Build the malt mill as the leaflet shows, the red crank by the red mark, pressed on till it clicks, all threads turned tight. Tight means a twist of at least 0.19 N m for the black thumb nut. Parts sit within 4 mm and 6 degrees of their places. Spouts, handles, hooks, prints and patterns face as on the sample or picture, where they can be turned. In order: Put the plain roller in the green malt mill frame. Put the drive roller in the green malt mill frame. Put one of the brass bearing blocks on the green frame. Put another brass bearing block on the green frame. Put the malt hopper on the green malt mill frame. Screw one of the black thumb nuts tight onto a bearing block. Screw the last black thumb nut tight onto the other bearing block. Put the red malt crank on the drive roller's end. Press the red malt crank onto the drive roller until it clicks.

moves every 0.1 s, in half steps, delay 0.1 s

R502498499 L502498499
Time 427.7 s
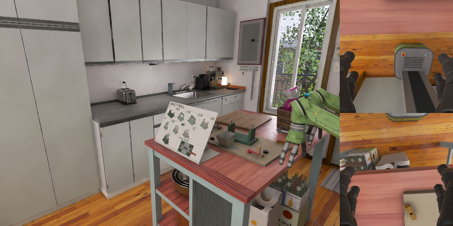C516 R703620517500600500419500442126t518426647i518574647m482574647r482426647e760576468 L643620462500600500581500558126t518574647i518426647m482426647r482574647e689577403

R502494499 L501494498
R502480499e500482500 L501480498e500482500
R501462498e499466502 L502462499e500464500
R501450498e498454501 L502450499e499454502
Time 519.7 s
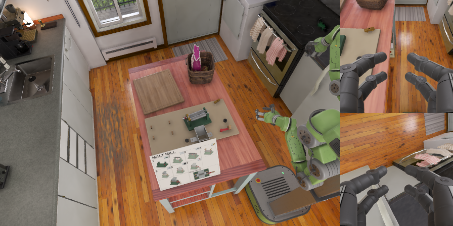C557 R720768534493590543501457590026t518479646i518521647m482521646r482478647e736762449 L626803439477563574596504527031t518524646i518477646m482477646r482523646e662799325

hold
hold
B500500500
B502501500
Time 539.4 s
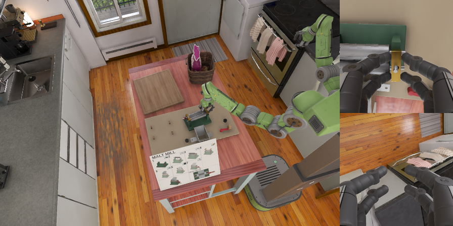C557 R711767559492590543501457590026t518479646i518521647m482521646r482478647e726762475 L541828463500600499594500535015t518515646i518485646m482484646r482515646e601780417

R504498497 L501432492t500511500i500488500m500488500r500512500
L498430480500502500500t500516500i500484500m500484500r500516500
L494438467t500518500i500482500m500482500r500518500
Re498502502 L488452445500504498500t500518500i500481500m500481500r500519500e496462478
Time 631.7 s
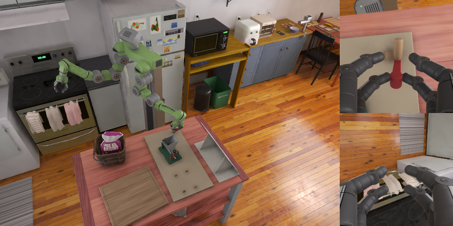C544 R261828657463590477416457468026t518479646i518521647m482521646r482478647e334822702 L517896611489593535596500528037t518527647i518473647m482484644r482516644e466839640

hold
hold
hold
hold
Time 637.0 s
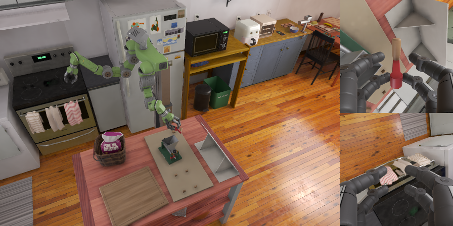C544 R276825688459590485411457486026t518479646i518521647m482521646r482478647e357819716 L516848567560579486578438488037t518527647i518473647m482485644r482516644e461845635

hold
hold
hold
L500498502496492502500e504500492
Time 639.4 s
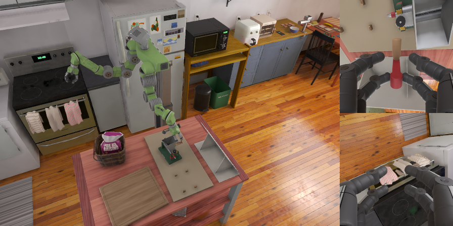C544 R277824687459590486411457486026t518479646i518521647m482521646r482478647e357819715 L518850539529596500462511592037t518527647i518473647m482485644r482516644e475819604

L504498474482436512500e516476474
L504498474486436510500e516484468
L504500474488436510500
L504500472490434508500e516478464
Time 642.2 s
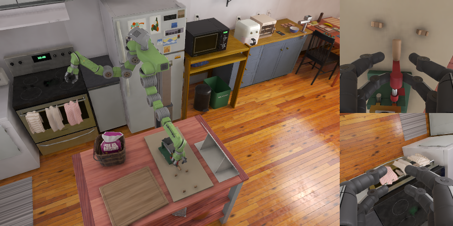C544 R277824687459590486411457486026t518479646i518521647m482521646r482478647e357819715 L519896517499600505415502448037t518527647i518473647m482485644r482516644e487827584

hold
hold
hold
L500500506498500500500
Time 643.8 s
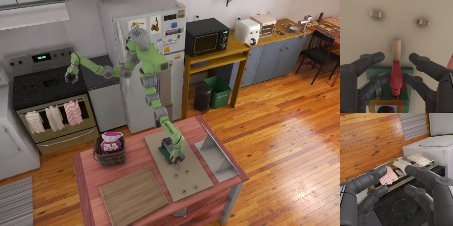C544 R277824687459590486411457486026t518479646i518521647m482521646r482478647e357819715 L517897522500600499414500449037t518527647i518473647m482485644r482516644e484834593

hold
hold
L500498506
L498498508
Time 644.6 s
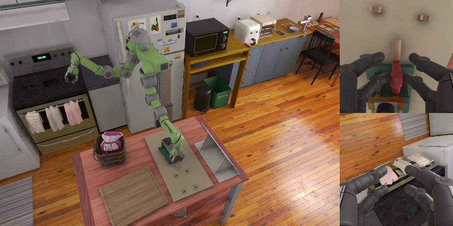C544 R277824687459590486411457486026t518479646i518521647m482521646r482478647e357819715 L516897524500600499414500449037t518527647i518473647m482485644r482516644e483835594

L496498512
L496498514
hold
hold
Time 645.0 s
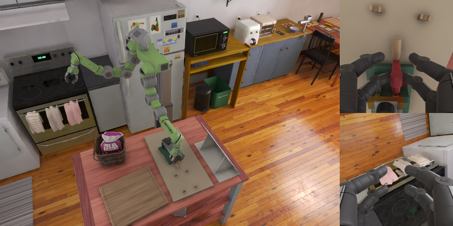C544 R277824687459590486411457486026t518479646i518521647m482521646r482478647e357819716 L516897524500600499414500449037t518527647i518473647m482485644r482516644e482836596

L496498512
hold
Lm500511496r500489496
L498500508m500504499r500496499
L500500504m500499500r500501500
L500498504t500502500i500498500m500499500r500501500
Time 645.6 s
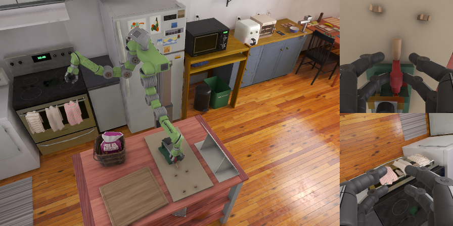C544 R277824687459590486411457486026t518479646i518521647m482521646r482478647e357819716 L516897524500600499414500449037t518527647i518473647m482484644r482517645e482836595

Lt500503500i500497500m500498500r500502500
L502494502t500504500i500496500m500498500r500502500
L502486500t500504500i500495500m500493500r500507500
L502472500t500501500i500498500m500490501r500510501
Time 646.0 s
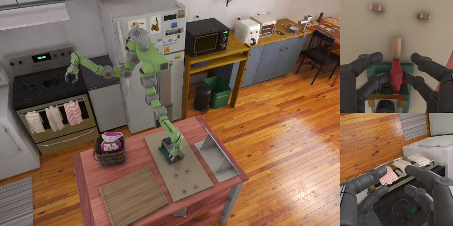C544 R277824687459590486411457486026t518479646i518521647m482521646r482478647e357819716 L515895524500600499414500449045t518531647i518470647m482481644r482520645e483835595

L502458502m500490502r500509502
L502438504i500501500m500493502r500507502e500478500
L500422504m500496501r500504501e502472496
L500404504
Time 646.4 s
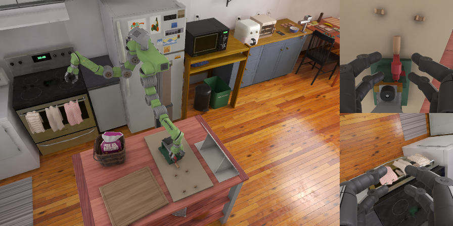C544 R277824687459590486411457486026t518479646i518521647m482521646r482478647e357819715 L516884524500600499414500449046t518531647i518469647m482471646r482530647e483830594

L500392502
L502384502
L502382502
L502380502
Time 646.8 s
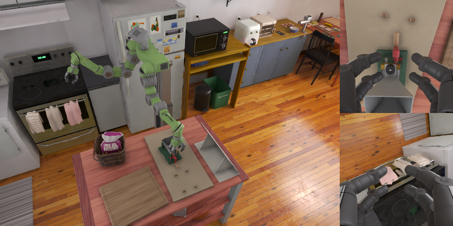C544 R277824687459590486411457486026t518479646i518521647m482521646r482478647e357819715 L516860524501600499414500449046t518531647i518469647m482470646r482530647e483816593

Re500502498 L502382504e504418490
L500392504
L502410504
L502436504e504458490
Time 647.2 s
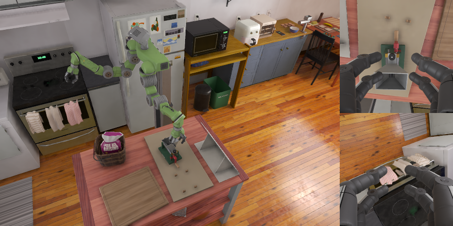C544 R277824687459590486411457486026t518479646i518521647m482521646r482478647e357819715 L515838524500600499414500449046t518531647i518469647m482470646r482530647e484800591

L502458502
L500482502
L500492502
hold
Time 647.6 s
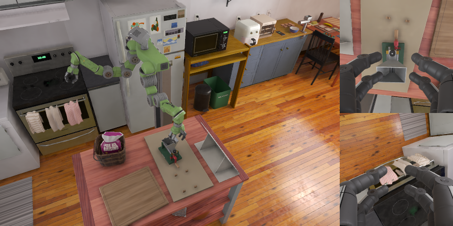C544 R277824687459590486411457486026t518479646i518521647m482521646r482478647e357819715 L515833524500600499414500449046t518531647i518469647m482470646r482530647e485796590

L502498504498500500500
hold
hold
hold
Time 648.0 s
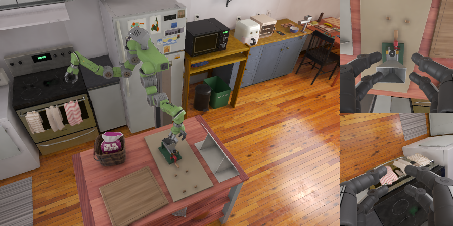C544 R277824687459590486411457486026t518479646i518521647m482521646r482478647e357819715 L516833524500600498414499449046t518531647i518469647m482470646r482530647e485797591

B496500500
B491500500
B484500500
B478499500
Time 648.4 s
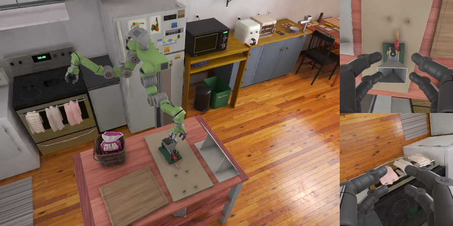C544 R279824688459590486411457486026t518479646i518521647m482521646r482478647e360819717 L518833525501600499414500449046t518531647i518469647m482470646r482530647e488797592

B471499501
B464498501
B459498501
B453498500
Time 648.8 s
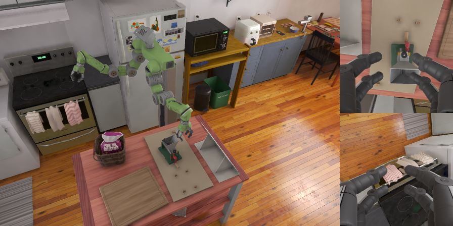C544 R290824693459590486411457486026t518479646i518521647m482521646r482478647e369819721 L530833531500600498414500449046t518531647i518469647m482470646r482530647e497797596

B449499500
B444498500
B440498501
B436497501
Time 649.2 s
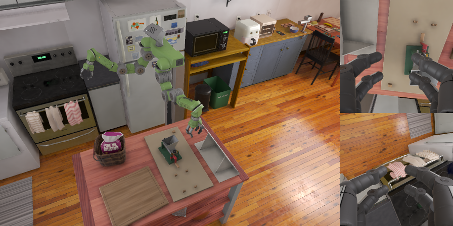C544 R313824704459590486411457486026t518479646i518521647m482521646r482478647e394819733 L552833542500600499414500449046t518531647i518469647m482470646r482530647e522797609

B432497501
B430497501
B427497501
B426497501
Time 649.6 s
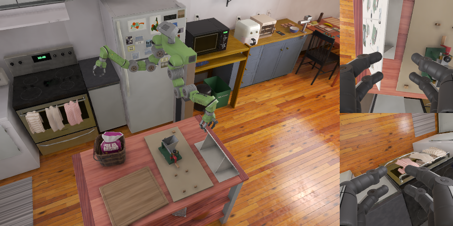C544 R340824717459590485411457486026t518479646i518521647m482521646r482478647e420819746 L580833555500600498414499448046t518531647i518469647m482470646r482530647e548797622

B425497501
B425497501
B425497500
B426498500
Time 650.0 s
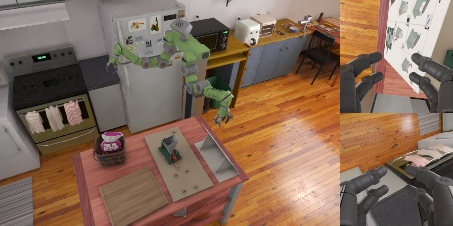C544 R368824731459590485411457486026t518479646i518521647m482521646r482478647e448819760 L608833569500600498414499448046t518531647i518469647m482470646r482530647e577797636

B426498501
B428497501
B431497501
B435497501
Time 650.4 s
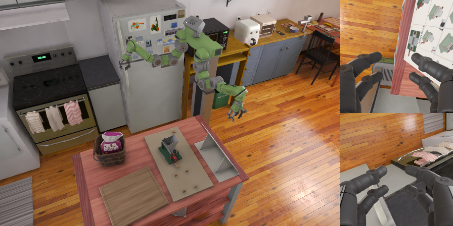C544 R396824744459590485411457485026t518479646i518521647m482521646r482478647e475819773 L636833583500600498415499448046t518531647i518469647m482470646r482530647e604797649

B438498501
B442498500
B447498500
B452498501
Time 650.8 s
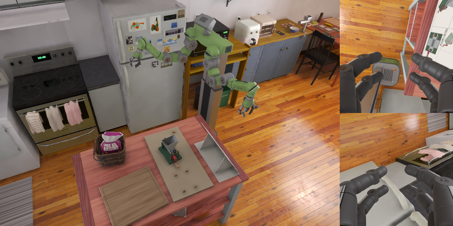C544 R416824754459590485411457485026t518479646i518521647m482521646r482478647e492819781 L656833593500600498415499448046t518531647i518469647m482470646r482530647e622797658

B457498501
B463498500
B469499500
B475499500
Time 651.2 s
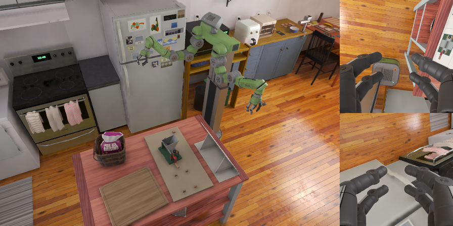C544 R433824762459590485411457485026t518479646i518521647m482521646r482478647e512819791 L674833602500600498415499448046t518531647i518469647m482470646r482530647e641797668

B482499500
B489499500
B495500500
B499503500
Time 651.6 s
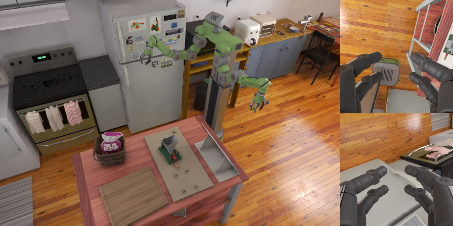C544 R438824765459590485411457485026t518479646i518521647m482521646r482478647e516819794 L678833605500600498415499448046t518531647i518469647m482470646r482530647e646797670

B501507500
B501512500
B501517500
B501522501
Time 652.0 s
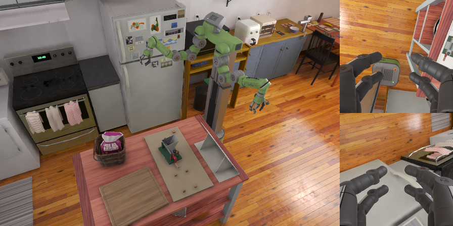C544 R438824761459590485411457485026t518479646i518521647m482521646r482478647e518819789 L678832600501600498415500448046t518531647i518469647m482470646r482530647e648797666

B502527501
B503532500
B503537500
B503541500
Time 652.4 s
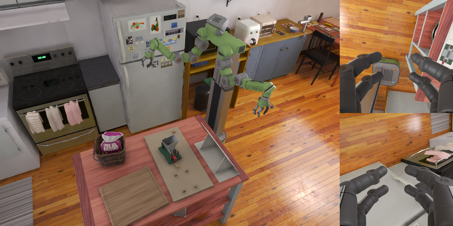C544 R443824748459590485411457485026t518479646i518521647m482521646r482478647e523819777 L684833588500600498415499448046t518531647i518469647m482470646r482530647e652797654

B504544500
B504547500
B504550501
B504554501
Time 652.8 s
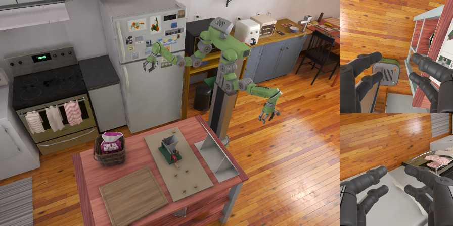C544 R449824729459590485411457485026t518479646i518521647m482521646r482478647e529819758 L691833569500600498415500448046t518531647i518469647m482470646r482530647e659797635

B505557500
B505558500
B505560501
B505561501
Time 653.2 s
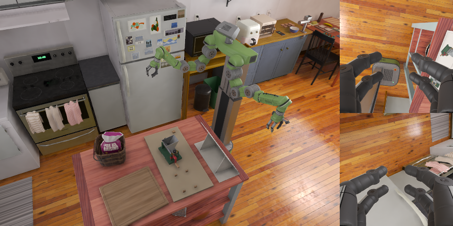C544 R458824705459590485411457485026t518479646i518521647m482521646r482478647e538819735 L700833546500600498415499447046t518531647i518469647m482470646r482530647e668797612

B505562500
B505562500
B504561501
B504560501
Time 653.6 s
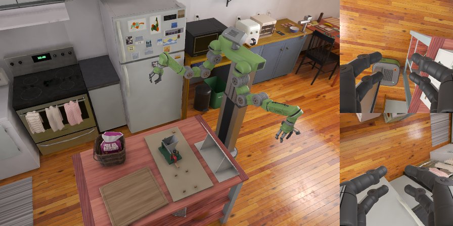C544 R467824680459590485411457485026t518479646i518521647m482521646r482478647e547819710 L709833522500600499415500447046t518531647i518469647m482470646r482530647e677797588

B505559500
B505558500
B505556500
B504554501
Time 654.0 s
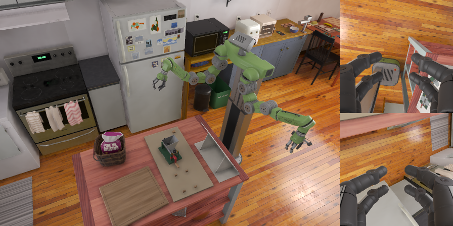C544 R475824660459590485411457485026t518479646i518521647m482521646r482478647e553819693 L717833502500600498415499447046t518531647i518469647m482470646r482530647e683797571

B504551501
B504548500
B504544500
B503540500
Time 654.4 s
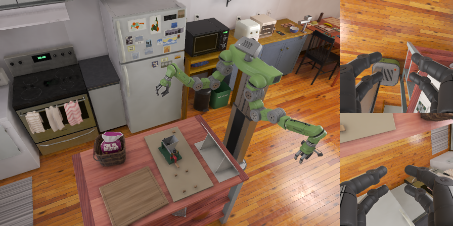C544 R483824638459590485411457485026t518479646i518521647m482521646r482478647e562819668 L725833479500600499415499447046t518531647i518469647m482470646r482530647e693797546

B503536501
B503532500
B502527500
B501522500
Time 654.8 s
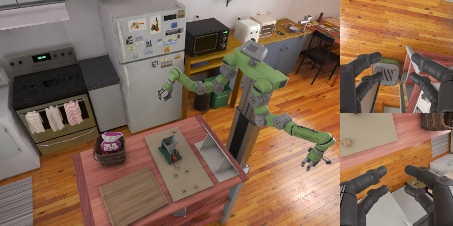C544 R488824625459590485411457485026t518479646i518521647m482521646r482478647e567819655 L730833466500600499415500447046t518531647i518469647m482470646r482530647e698797533

B501517500
B501512500
B501506500
hold
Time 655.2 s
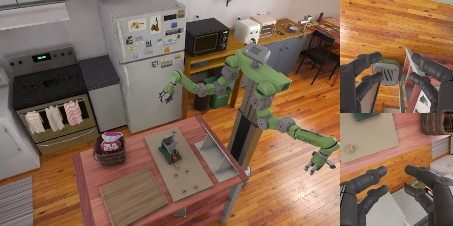C544 R490824619459590485411457484026t518479646i518521647m482521646r482478647e569819650 L732833461500600499415499447046t518531647i518469647m482470646r482530647e700797528

hold
hold
hold
hold
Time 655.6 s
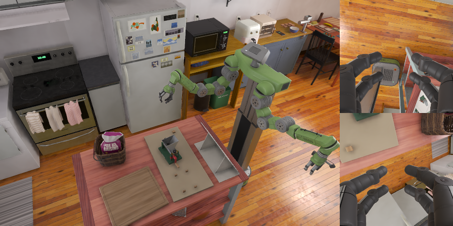C544 R489824620459590485411457485026t518479646i518521647m482521646r482478647e569819650 L731833462500600498415499447046t518531647i518469647m482470646r482530647e699797528

hold
hold
hold
hold
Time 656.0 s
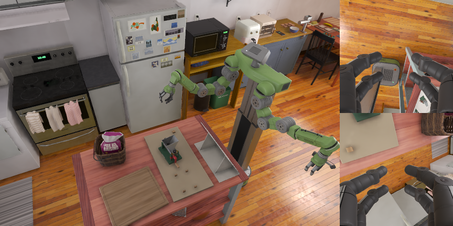C544 R490824619459590485411457484026t518479646i518521647m482521646r482478647e569819650 L732833461500600499415499447046t518531647i518469647m482470646r482530647e700797528

Rt500502500i500498500m500499500r500503500 L490500500500508500500t500497500i500503500m500502501r500497500
R500498506t500505500i500495500m500496500r500506500 L478504490498520500500t500494500i500505500m500505501r500494500
R494494514508502502500 L460510478498538502500t500494500i500505500m500505500
R484488530520506502500t500505500i500495500m500496500r500506500 L444516468498552504500t500494500i500505500m500506500r500494500
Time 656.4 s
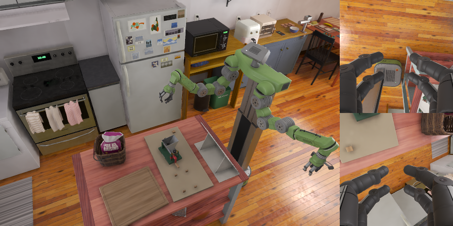C544 R489824620459590485411457484020t518482646i518518647m482519646r482482647e569819650 L729834460500600498410499456038t518527647i518472647m482473647r482527647e699797527

R468476554536510504500t500505500i500495500m500496500r500506500 L434518462498560504500t500494500i500505500m500506500r500494500
R456468578550514506500t500505500i500495500m500496500r500506500 L428518460496564502500t500494500i500505500m500506500r500494500e474528472
R453462592560514506500t500505500i500495500m500496500r500506500e490466488 L424516464496566502500t500494500i500505500m500506500r500494500e472526474
R457458598564514504500t500505500i500495500m500496500r500506499 L424518468496566504500t500494500i500505500m500506500r500494500e470520476
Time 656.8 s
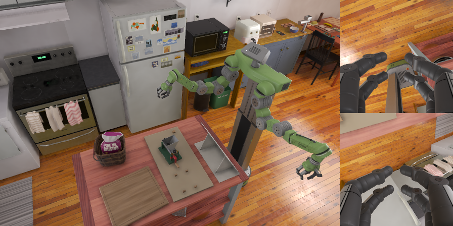C544 R482819633456589514411460479009t518488646i518513647m482515646r482488647e567811648 L714838451497600497400497499025t518519647i518478647m482479647r482520647e694802522

R469450600564514500500t500505500i500495500m500496500r500506499e488472488 L424516470496566504500t500494500i500505500m500506500r500494500e470514480
R485444602564512498500t500505500i500495500m500496500r500505500e488484492 L422518472494566504500t500494500i500505500m500506500r500494500e468514480
R499442604564510492500t500504500i500495500m500496500e490494492 L422520474494564502500t500494500i500506500m500506500r500494500e466516482
R509434602562508488500m500495500 L420516476494564502500t500494500i500506500m500506500r500494500e464512484
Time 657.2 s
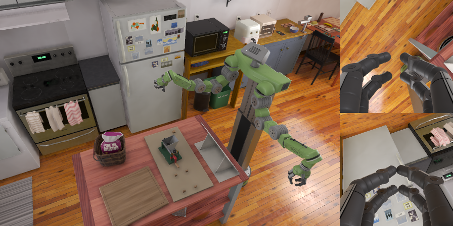C544 R476808655460573555409472471000t518494647i518508647m482510646r482495647e562804645 L697842444493600497411495546012t518512647i518484647m482486647r482513647e687805518

R519432594560510484500m500495500e496490502 L418516480494566502500t500494500i500506500m500506500r500494500e464510486
R528430586560514482500m500499499r500502499 L418516482492566504500t500495500i500506500m500506500r500494500
R540424574558518476500t500505498i500492497m500495498r500507497 L418518486492566504500i500506500m500505500
R552416562556524470500e498482500 L416518488492566502500i500506499m500504499r500497499e462512488
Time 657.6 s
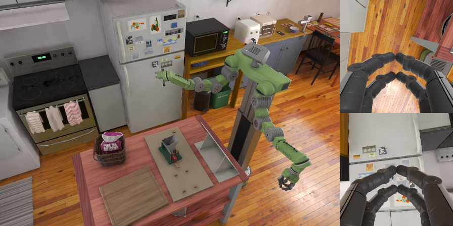C544 R482791676476543587404501473000t518494647i518507648m482508647r482495647e561800646 L677847439490599496447498585000t518505647i518491647m482493648r482507648e678809514

R560412552552528466500m500495498 L416518490492564502500t500493496i500510495m500511495r500489495e462512488
R564412544552530464500i500493497 L414518492492566502500t500492496i500511495m500512494r500488494e460520488
R568412530550532464500 L414518496492566502500t500495498i500506497m500507497r500493497
R570414516548534462500e498496502 L414518498492564502500t500496499i500505498e476514496
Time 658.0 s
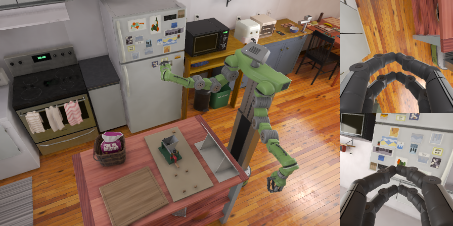C544 R495772684502511599405531498000t518494647i518506647m482508647r482496647e561796647 L659851437487599497493502600000t518504647i518493647m482494647r482506647e670812512

R572410498546536460500i500494497 L414516502492564504500t500497498i500504498m500506497r500494497
R572412484544538460500 L414518504490566502500i500504498m500505498r500495498
R570414470542540462500t500504498r500505498 L414518508490566502500
R566418460540542464500 L414520510490566504500i500505498m500506497r500494497
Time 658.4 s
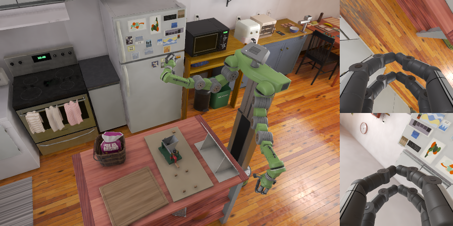C544 R509754682523481596418549529000t518494647i518507647m482508647r482496647e561797647 L643855437485599497534508594000t518504646i518492647m482494647r482506647e664814512

R560426446540546466500 L414518512490564504500
R552430434538550468500t500503498i500494497m500496498 L414518516488564502500r500495497
R546436424536554472500r500505497 L414516520488566502500m500505498
R542440418536554474500i500495497 L414518522488566504500
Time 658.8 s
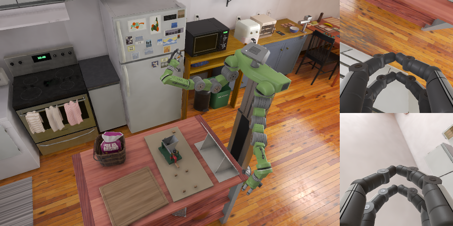C544 R522736666545447572451552570000t518494647i518506647m482508647r482496647e560800646 L622860439482598498577515562000t518505646i518492647m482494647r482506646e653819512

R538452414534556476500 L414518524488564504500m500505498r500495498
R535460410532560478500i500495498r500504498 L416518528488564504500
R531472408530562480500i500495498 L418516530488564504500i500504498
R527480406528562482500 L418518534488564504500t500497499
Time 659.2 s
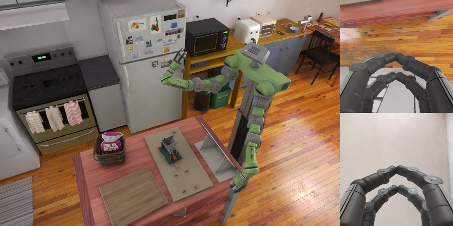C544 R529727645556426536493539592000t518494646i518507647m482508646r482496646e561804647 L603864444479598499596521519000t518505646i518492647m482494647r482506646e645823514

R523488404526564484500t500503498 L418518536486564502500m500504498
R521494404526564486500i500495498e520522512 L420518538486566504500t500498498
R513506404526564492500 L422516540486566504500
R507514408524562496500 L428516540486560504500
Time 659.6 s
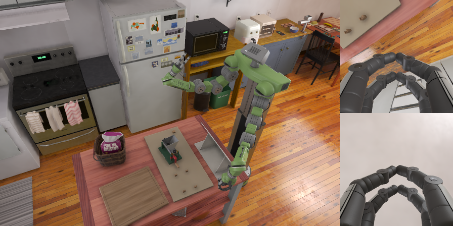C544 R532726623556417496538521590000t518494646i518507647m482508646r482496646e564809649 L586869452477597501593522471000t518505646i518492646m482494647r482506646e637826517

R504512442516540500500t500502499r500504498 L454508528490536502500r500496498
R502506480m500497498 L484502514496514502500
R502500500502504500500i500496498
R504500504 Lm500504498
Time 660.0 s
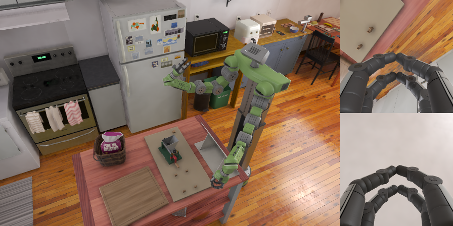C544 R532727614553418480553515583000t518493646i518506646m482509646r482496646e565811650 L580870455476597501587522455000t518505646i518492646m482494647r482506646e634827519

hold
R502502498502504500500 L498500506500504500500
R498516462510526504500 L470506522494526502500
R492532424520548506500 L440514540488550502500
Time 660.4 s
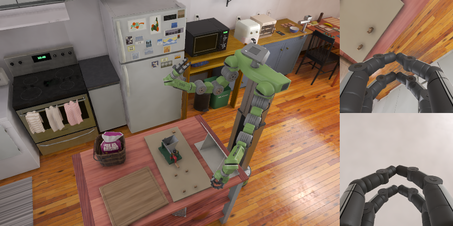C544 R532728610552419474559513579000t518494646i518506646m482509646r482496646e566812650 L578871456475597501583522449000t518505646i518492646m482494646r482506646e633827520

R485546408526558510500 L426518552486562504500
R481552410530558514500 L426518556484564504500
R478564422534552518500 L430516556484564506500
R472576432538546522500 L432516558484564506500
